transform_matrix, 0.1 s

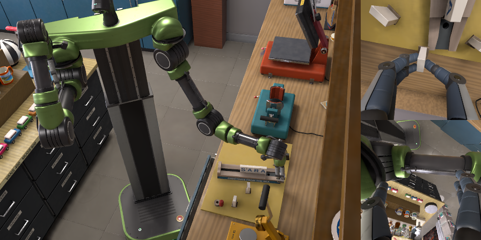R 230 -251 1617, 0 0 -100, 100 0 0, 126, tips 0 -75 146, 12 74 147, -12 74 147. L 489 606 965, 17 10 -98, -86 51 -10, 7, tips 0 13 144, 12 -11 146, -12 -12 146. Base. Camera 1437 -14 2437, -70 12 -70, 26 96 -8
right matrix: 0.000 1.000 -0.002 0.230 1.000 0.000 0.000 -0.251 0.000 -0.002 -1.000 1.617; gripper: 0.126; thumb: 0.000 -0.075 0.146; index: 0.012 0.074 0.147; middle: -0.012 0.074 0.147
left matrix: -0.487 -0.857 0.170 0.489 -0.857 0.507 0.099 0.606 -0.170 -0.097 -0.981 0.965; gripper: 0.007; thumb: 0.000 0.013 0.144; index: 0.012 -0.011 0.146; middle: -0.012 -0.012 0.146
base: 0.000 0.000 0.000

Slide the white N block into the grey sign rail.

right matrix: 0.000 1.000 -0.002 0.229 1.000 0.000 0.001 -0.250 0.001 -0.002 -1.000 1.618
left matrix: -0.421 -0.886 0.193 0.459 -0.891 0.444 0.095 0.639 -0.170 -0.132 -0.977 0.965; gripper: 0.000; thumb: 0.000 -0.016 0.127; index: 0.012 0.015 0.132; middle: -0.012 0.014 0.133
